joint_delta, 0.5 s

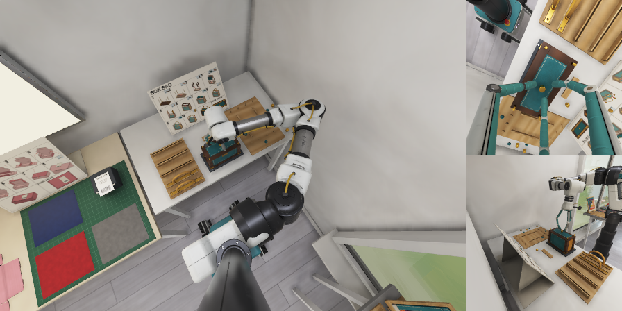R joints 75 57 -85 135 74 -90 79, 446 -186 171, 8 -1 -100, 100 -2 8, 37, tips 0 -25 199, 22 13 200, -22 13 200. Torso joints 439. Base. Camera 28 -38 1132, 31 -18 -93, -50 -87 0

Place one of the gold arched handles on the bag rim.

R505304483438510466624501t500500500i500500500m500500500 B500500500
